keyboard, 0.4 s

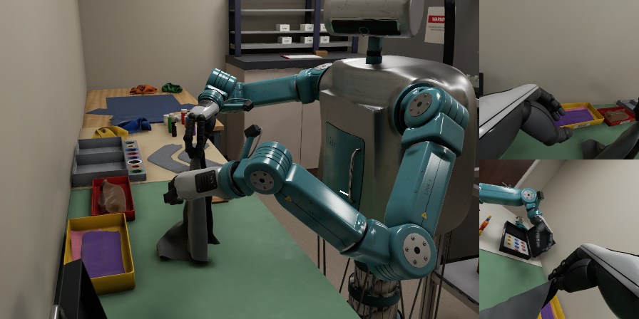R -101 320 1047, -16 91 -39, -34 -42 -84, 0, tips 14 43 125, 25 49 125, 4 48 126. L -100 349 867, -23 57 79, 96 0 27, 25, tips 15 -27 125, 21 -67 125, 4 -67 125. Base. Camera 589, 0 31 95, 100 0 0

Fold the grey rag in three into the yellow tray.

R> d3 f2 w1 L> d1 f1 w1 x1
